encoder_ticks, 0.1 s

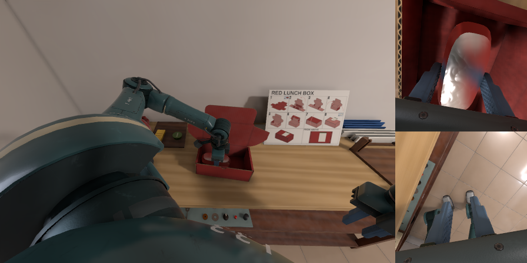R joints 93 34 -98 100 -88 83 -116, 458 -123 948, -1 1 -100, 2 -100 -1, 27. L joints 86 64 -110 117 -113 71 9, 406 302 852, 13 10 -99, 75 64 17, 57. Torso joints 407. Base. Head 49 40. Camera 85 65 1345, 50 58 -64, 76 -65 0
3105,2438,928,3185,1043,2987,727,27,3023,2775,799,3374,760,2853,2151,57,407,0,0,2048,2608,2503

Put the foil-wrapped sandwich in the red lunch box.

3103,2439,927,3185,1042,2986,727,27,2999,2756,772,3350,725,2815,2169,69,409,0,0,2048,2608,2503
